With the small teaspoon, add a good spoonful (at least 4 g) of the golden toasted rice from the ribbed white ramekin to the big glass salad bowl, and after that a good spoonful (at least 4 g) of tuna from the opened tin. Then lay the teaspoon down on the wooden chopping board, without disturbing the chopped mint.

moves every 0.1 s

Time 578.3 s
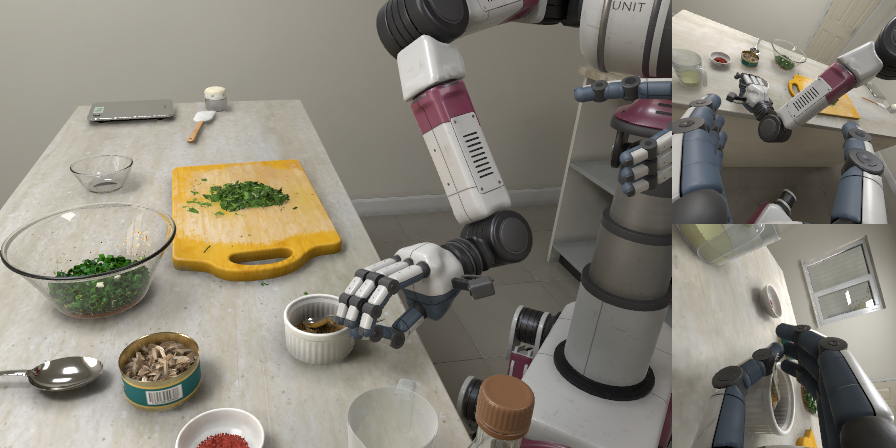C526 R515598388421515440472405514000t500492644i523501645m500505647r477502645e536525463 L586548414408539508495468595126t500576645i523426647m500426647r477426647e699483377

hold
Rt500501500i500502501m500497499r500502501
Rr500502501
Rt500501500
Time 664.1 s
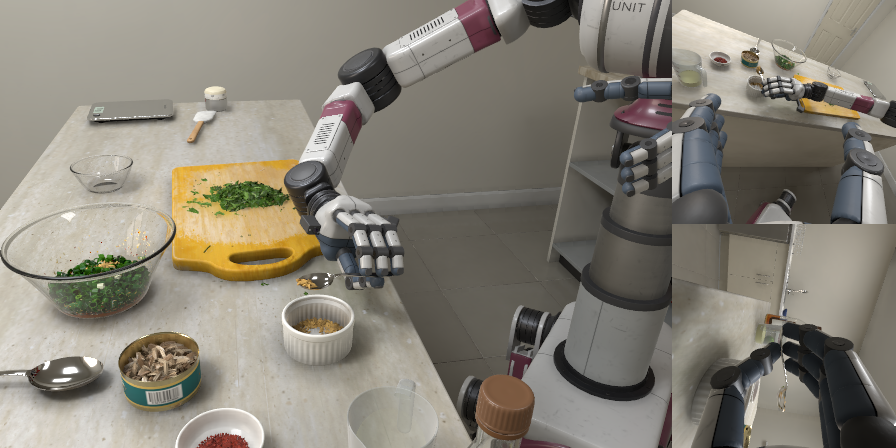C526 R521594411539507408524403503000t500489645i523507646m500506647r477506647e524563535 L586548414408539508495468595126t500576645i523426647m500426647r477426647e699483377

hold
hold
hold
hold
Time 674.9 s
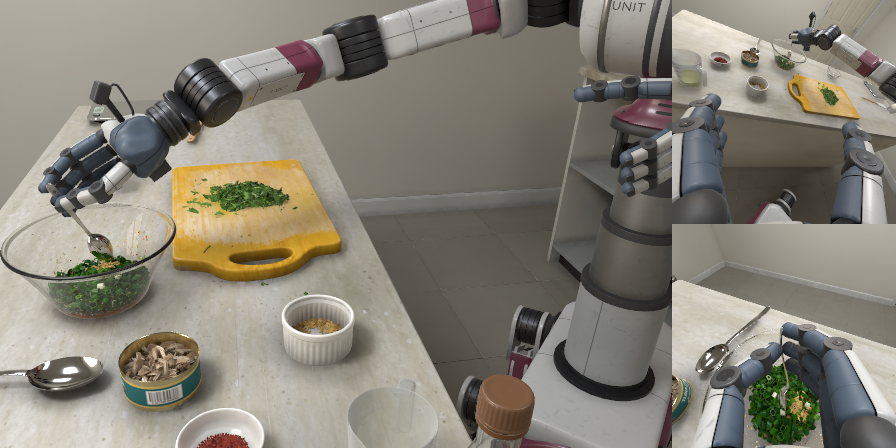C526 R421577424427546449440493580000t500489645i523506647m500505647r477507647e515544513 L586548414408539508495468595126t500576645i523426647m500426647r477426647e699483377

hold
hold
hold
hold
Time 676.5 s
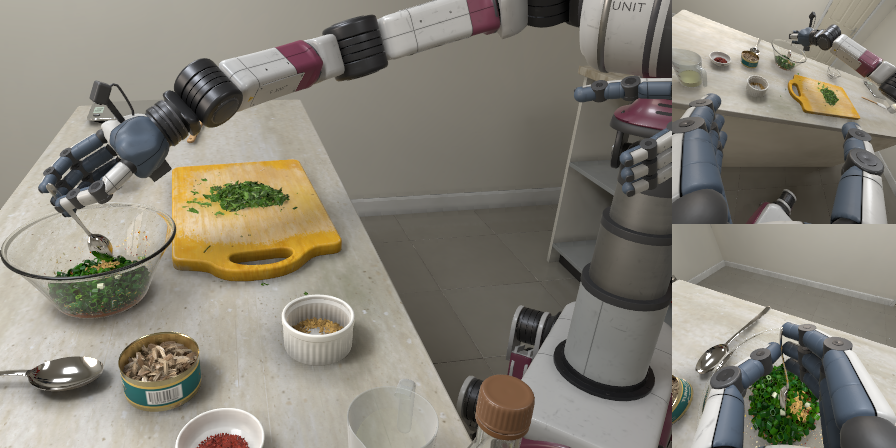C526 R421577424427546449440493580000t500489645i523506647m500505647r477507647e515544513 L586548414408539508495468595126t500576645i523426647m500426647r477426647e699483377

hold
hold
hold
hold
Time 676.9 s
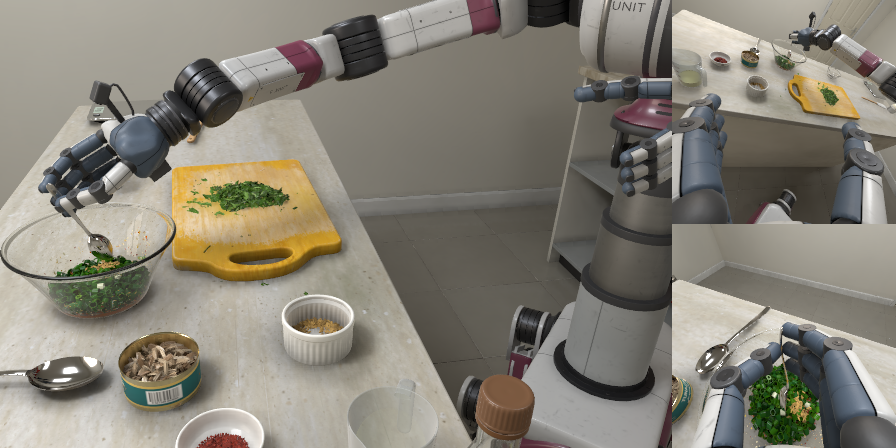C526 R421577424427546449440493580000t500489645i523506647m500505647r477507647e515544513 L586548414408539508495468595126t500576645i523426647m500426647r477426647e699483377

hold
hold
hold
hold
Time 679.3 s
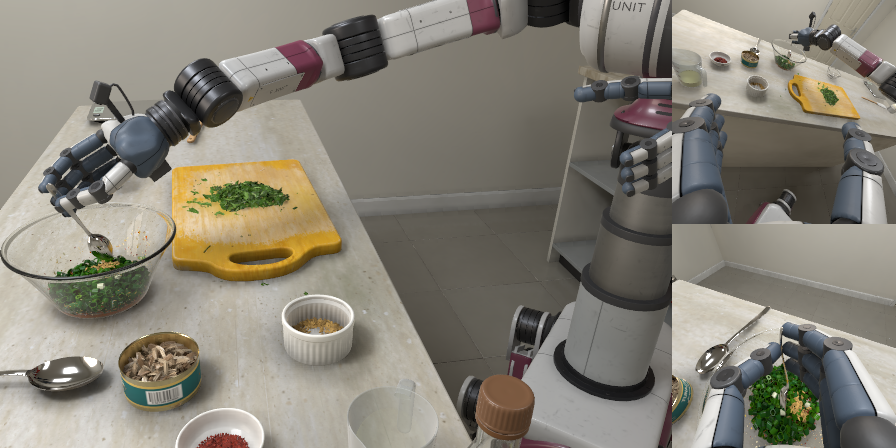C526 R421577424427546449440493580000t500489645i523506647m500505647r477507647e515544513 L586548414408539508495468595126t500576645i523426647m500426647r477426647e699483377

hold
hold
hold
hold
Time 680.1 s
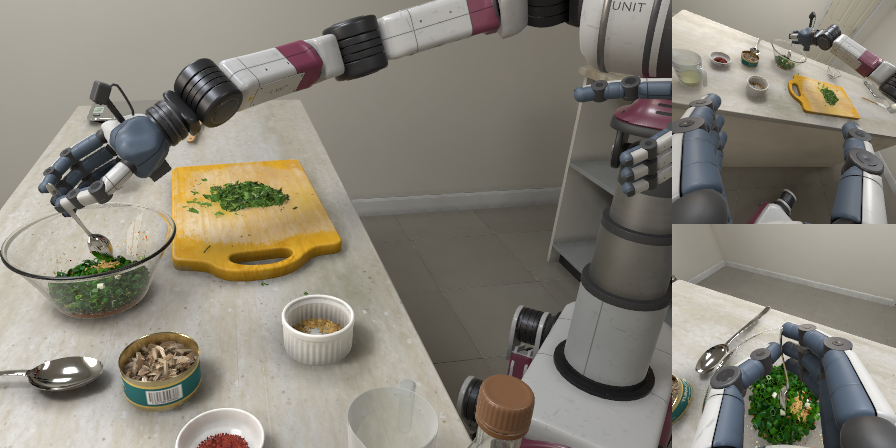C526 R421577424427546449440493580000t500489645i523506647m500505647r477507647e515544513 L586548414408539508495468595126t500576645i523426647m500426647r477426647e699483377

hold
hold
hold
hold
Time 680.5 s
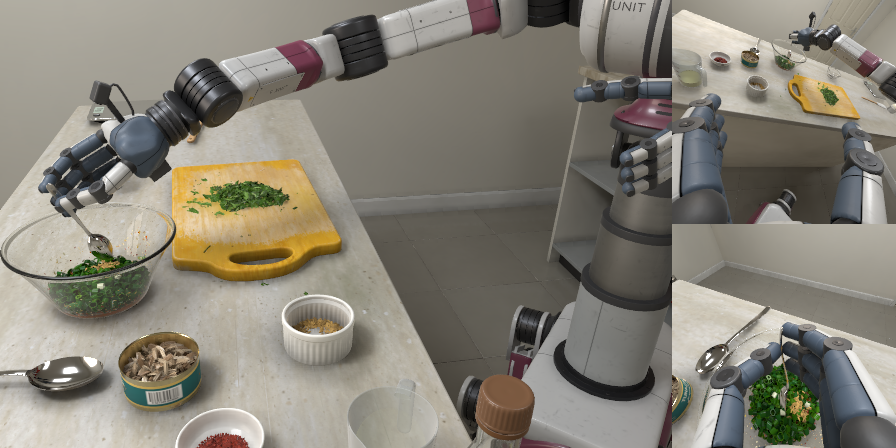C526 R421577424427546449440493580000t500489645i523506647m500505647r477507647e515544513 L586548414408539508495468595126t500576645i523426647m500426647r477426647e699483377

hold
hold
hold
hold
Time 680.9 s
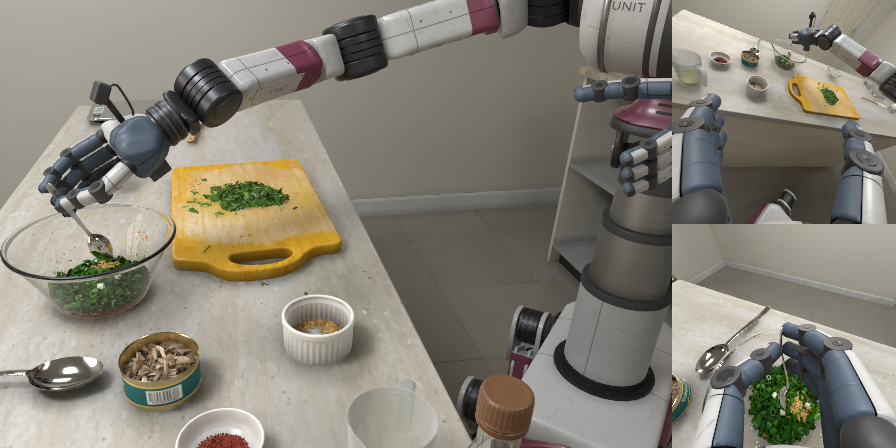C526 R421577424427546449440493580000t500489645i523506647m500505647r477507647e515544513 L586548414408539508495468595126t500576645i523426647m500426647r477426647e699483377

hold
hold
hold
hold
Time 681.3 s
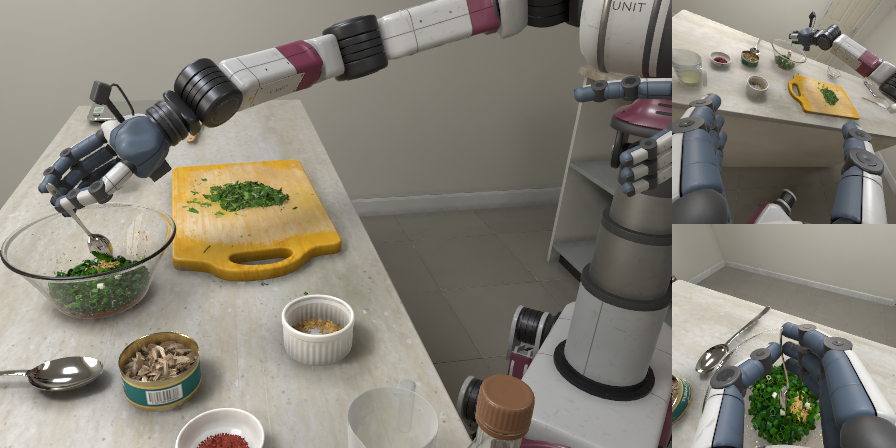C526 R421577424427546449440493580000t500489645i523506647m500505647r477507647e515544513 L586548414408539508495468595126t500576645i523426647m500426647r477426647e699483377

hold
hold
hold
hold
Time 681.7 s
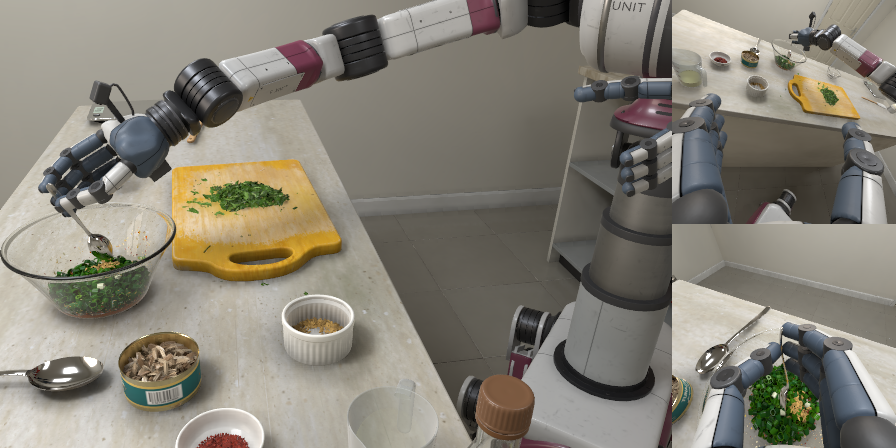C526 R421577424427546449440493580000t500489645i523506647m500505647r477507647e515544513 L586548414408539508495468595126t500576645i523426647m500426647r477426647e699483377

hold
hold
hold
hold
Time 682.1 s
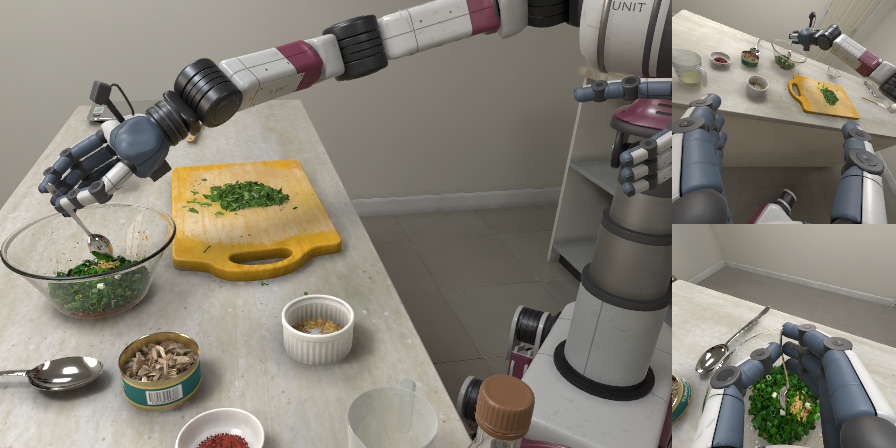C526 R421577424427546449440493580000t500489645i523506647m500505647r477507647e515544513 L586548414408539508495468595126t500576645i523426647m500426647r477426647e699483377

hold
hold
hold
hold
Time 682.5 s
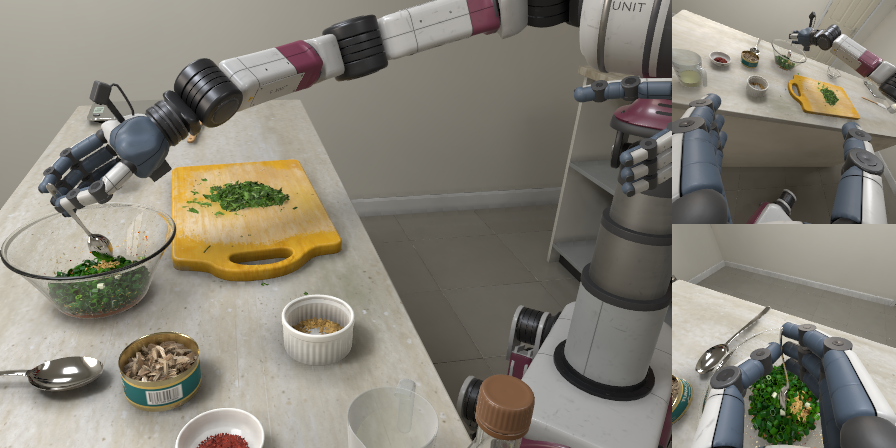C526 R421577424427546449440493580000t500489645i523506647m500505647r477507647e515544513 L586548414408539508495468595126t500576645i523426647m500426647r477426647e699483377

hold
hold
hold
hold
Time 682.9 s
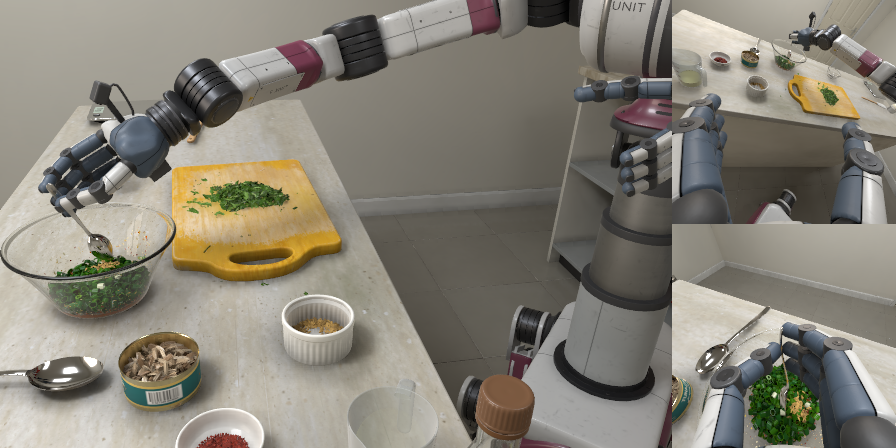C526 R421577424427546449440493580000t500489645i523506647m500505647r477507647e515544513 L586548414408539508495468595126t500576645i523426647m500426647r477426647e699483377

hold
hold
hold
hold
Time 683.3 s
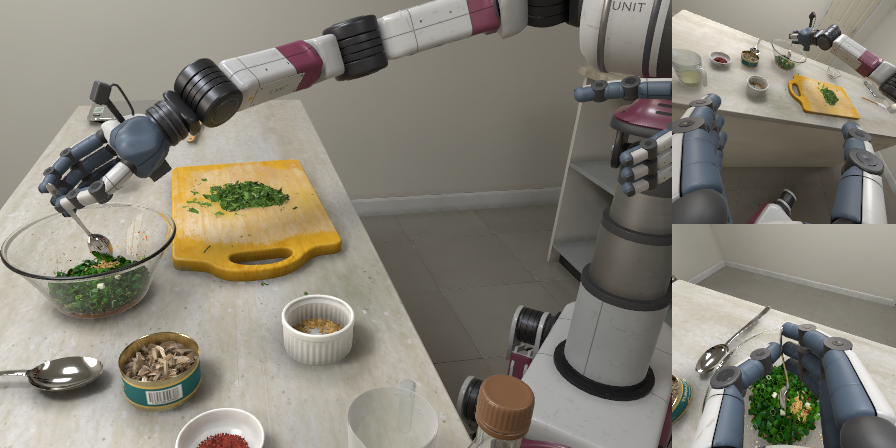C526 R421577424427546449440493580000t500489645i523506647m500505647r477507647e515544513 L586548414408539508495468595126t500576645i523426647m500426647r477426647e699483377

hold
hold
hold
hold
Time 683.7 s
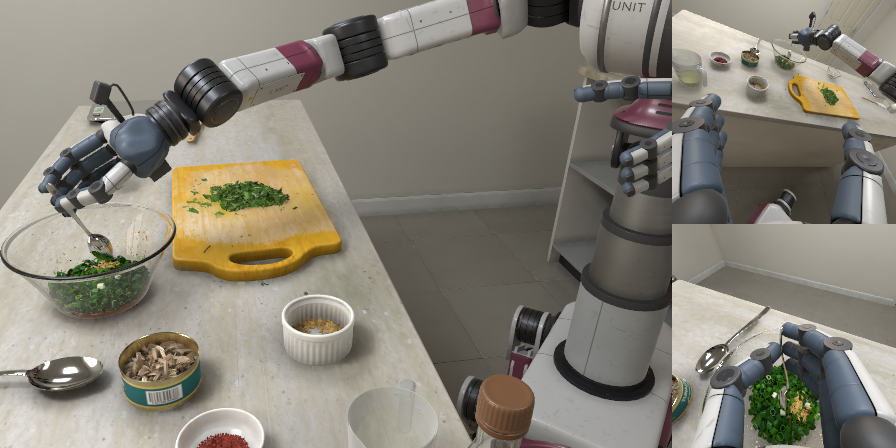C526 R421577424427546449440493580000t500489645i523506647m500505647r477507647e515544513 L586548414408539508495468595126t500576645i523426647m500426647r477426647e699483377

hold
hold
hold
hold
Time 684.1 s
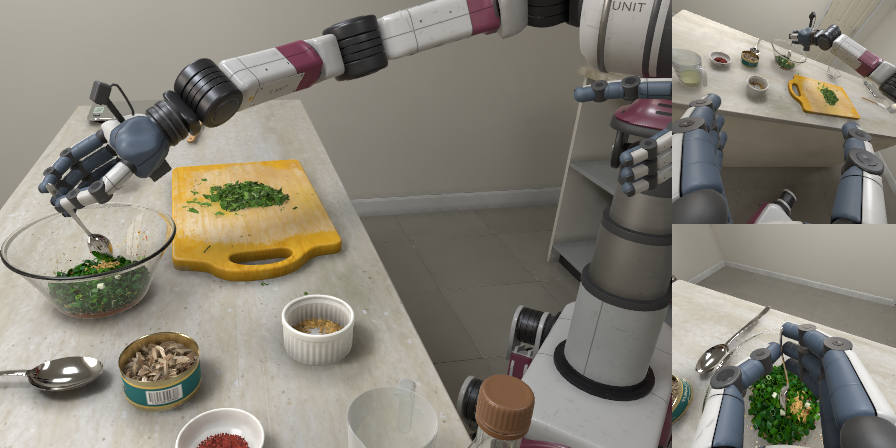C526 R421577424427546449440493580000t500489645i523506647m500505647r477507647e515544513 L586548414408539508495468595126t500576645i523426647m500426647r477426647e699483377

hold
hold
hold
hold
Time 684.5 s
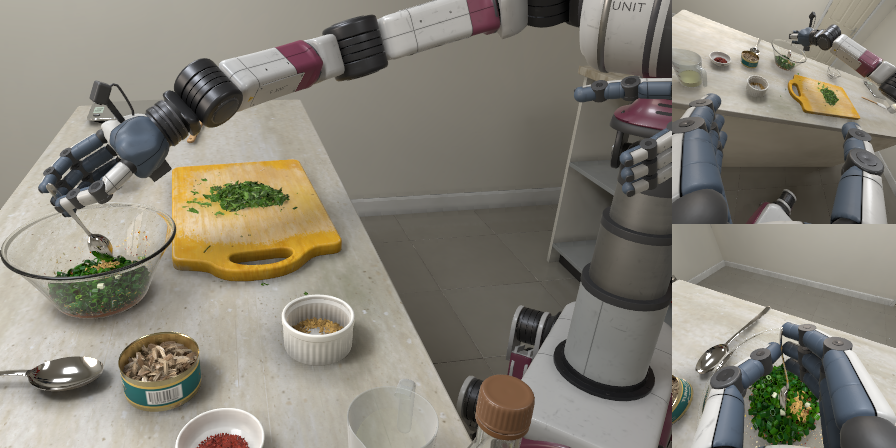C526 R421577424427546449440493580000t500489645i523506647m500505647r477507647e515544513 L586548414408539508495468595126t500576645i523426647m500426647r477426647e699483377

hold
hold
hold
hold
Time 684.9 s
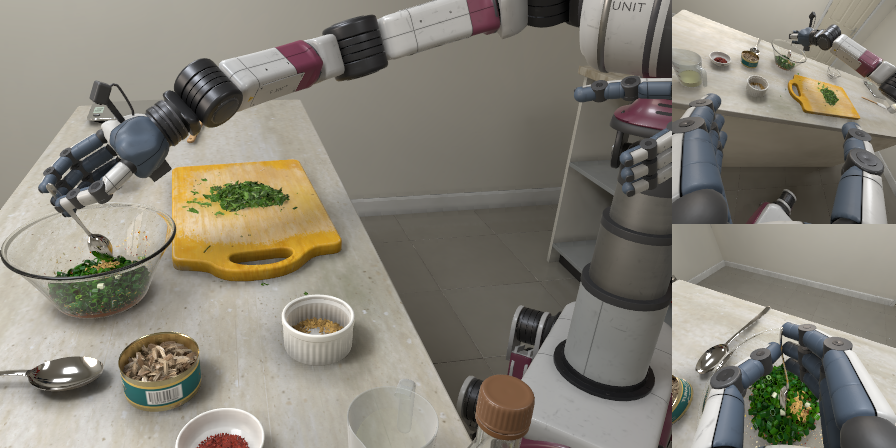C526 R421577424427546449440493580000t500489645i523506647m500505647r477507647e515544513 L586548414408539508495468595126t500576645i523426647m500426647r477426647e699483377

hold
hold
hold
hold
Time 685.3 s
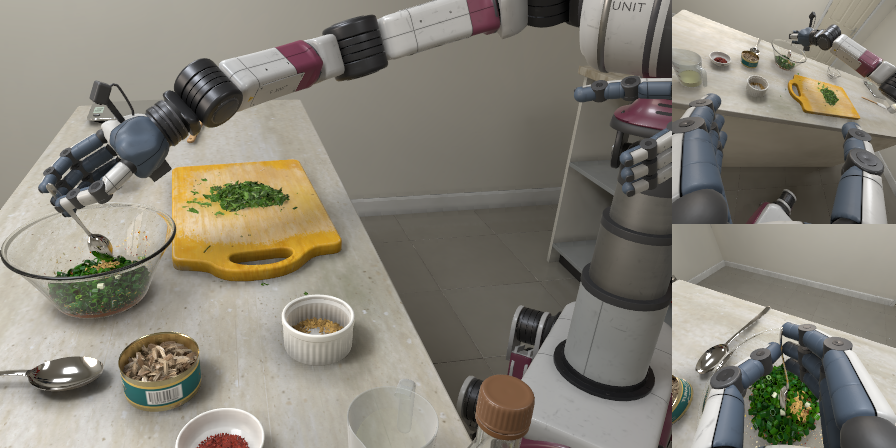C526 R421577424427546449440493580000t500489645i523506647m500505647r477507647e515544513 L586548414408539508495468595126t500576645i523426647m500426647r477426647e699483377

hold
hold
hold
hold
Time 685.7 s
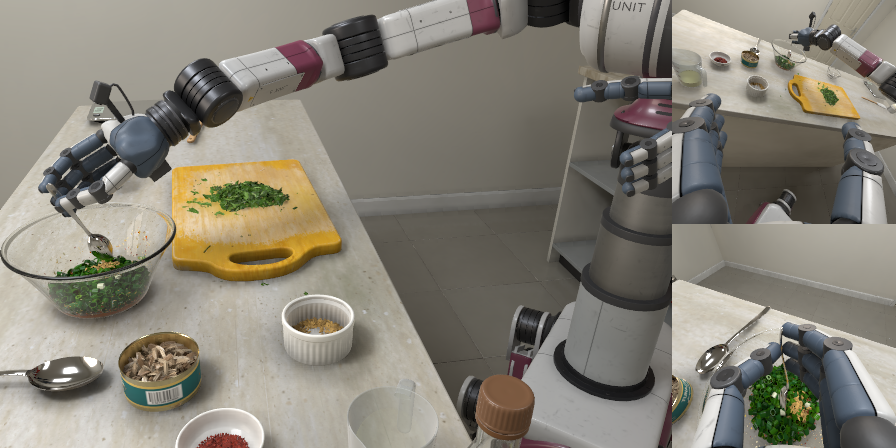C526 R421577424427546449440493580000t500489645i523506647m500505647r477507647e515544513 L586548414408539508495468595126t500576645i523426647m500426647r477426647e699483377

hold
hold
hold
hold
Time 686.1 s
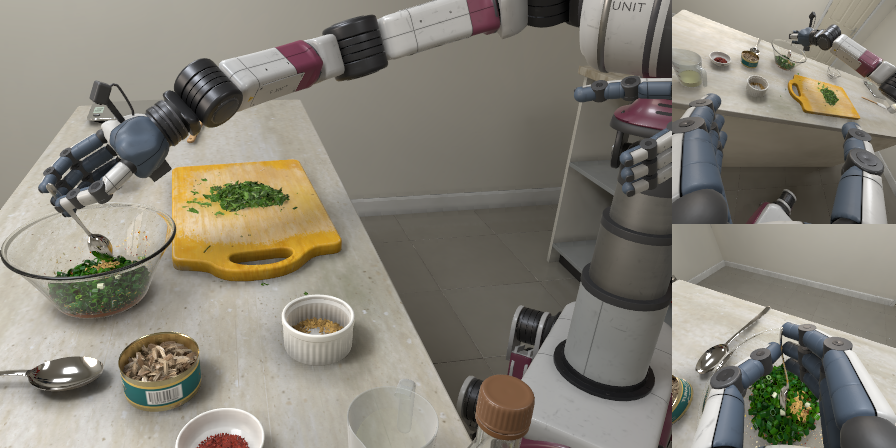C526 R421577424427546449440493580000t500489645i523506647m500505647r477507647e515544513 L586548414408539508495468595126t500576645i523426647m500426647r477426647e699483377

hold
hold
hold
hold
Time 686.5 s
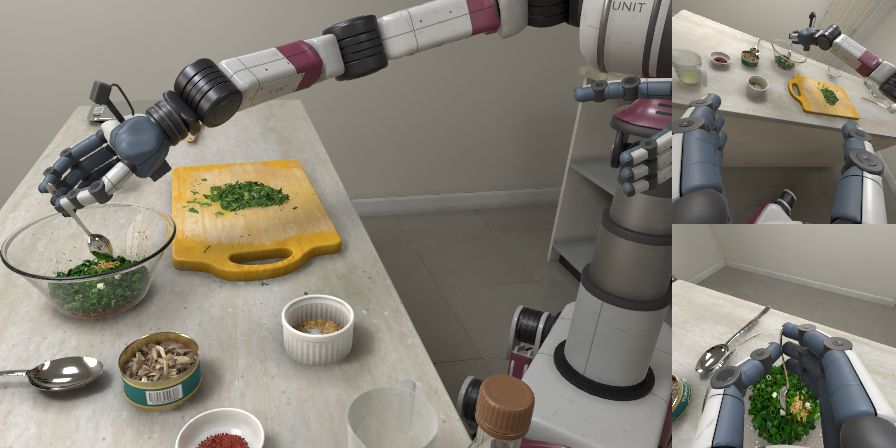C526 R421577424427546449440493580000t500489645i523506647m500505647r477507647e515544513 L586548414408539508495468595126t500576645i523426647m500426647r477426647e699483377

hold
hold
hold
hold
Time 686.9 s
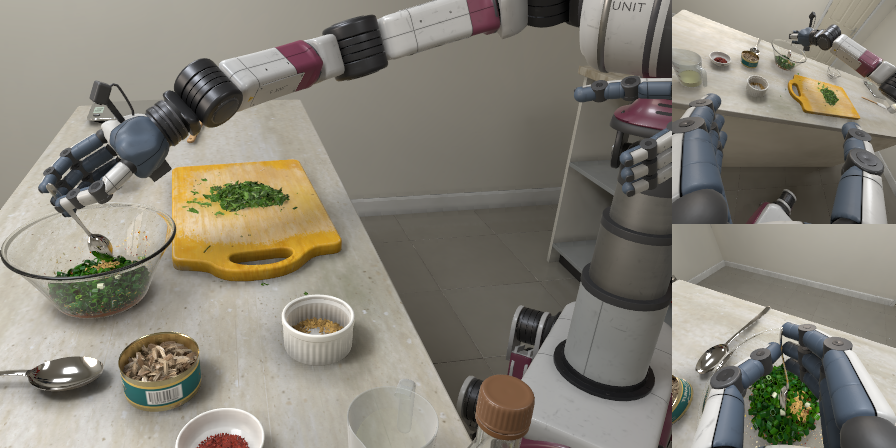C526 R421577424427546449440493580000t500489645i523506647m500505647r477507647e515544513 L586548414408539508495468595126t500576645i523426647m500426647r477426647e699483377

hold
hold
hold
hold
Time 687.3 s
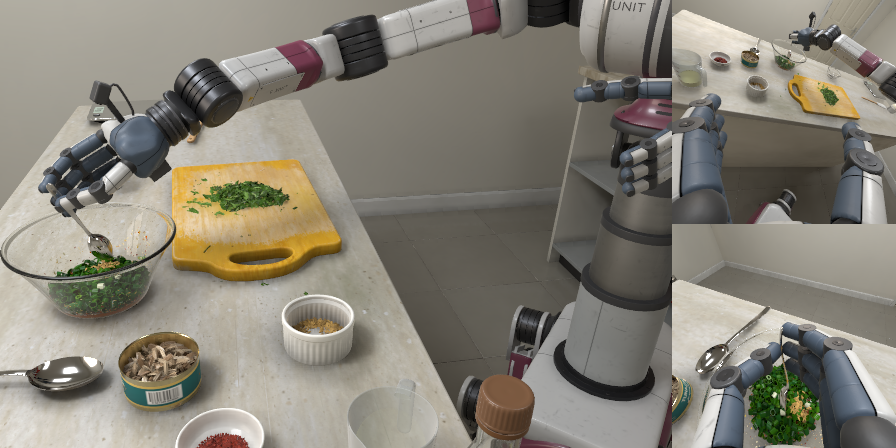C526 R421577424427546449440493580000t500489645i523506647m500505647r477507647e515544513 L586548414408539508495468595126t500576645i523426647m500426647r477426647e699483377

hold
hold
hold
hold
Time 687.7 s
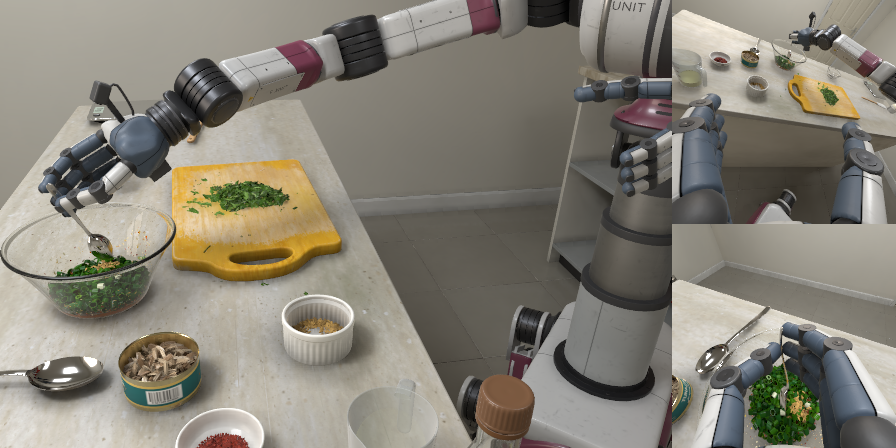C526 R421577424427546449440493580000t500489645i523506647m500505647r477507647e515544513 L586548414408539508495468595126t500576645i523426647m500426647r477426647e699483377

hold
hold
hold
hold
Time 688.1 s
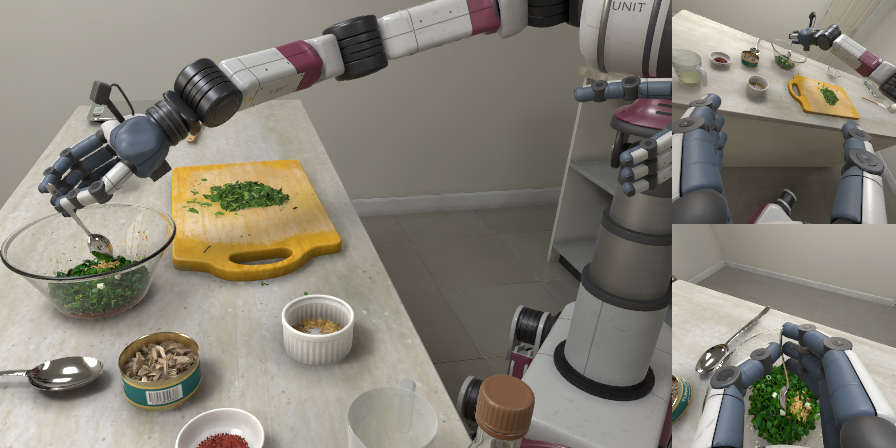C526 R421577424427546449440493580000t500489645i523506647m500505647r477507647e515544513 L586548414408539508495468595126t500576645i523426647m500426647r477426647e699483377

hold
hold
hold
hold
